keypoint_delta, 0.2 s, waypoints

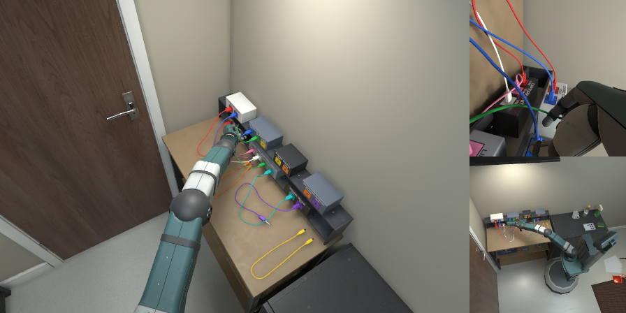R 52 812 823, 66 56 50, -53 -13 84, 14, tips 15 26 124, 15 67 125, 6 43 74. Base. Camera 977, 2 76 65, 100 -3 0

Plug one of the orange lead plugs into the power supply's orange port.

R480496481496500507500501499t500500500i500499500m500500500 B500500500
